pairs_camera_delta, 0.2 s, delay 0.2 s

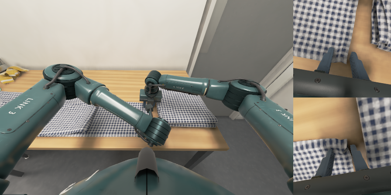R 12 50 601, -8 61 79, 100 7 5, 37. L 15 159 481, -7 31 95, 100 7 5, 37. Base. Head 0 43. Camera 1282, 0 -73 -68

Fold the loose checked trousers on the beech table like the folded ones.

R: position x=-3 y=+4 z=+2 rotation rx=-0.5 ry=+0.0 rz=+0.0 grip=-11 | L: position x=-3 y=+2 z=+3 rotation rx=-0.4 ry=-0.4 rz=-0.2 grip=-10 | base forward=+0 left=+0 turn_left=+0.0
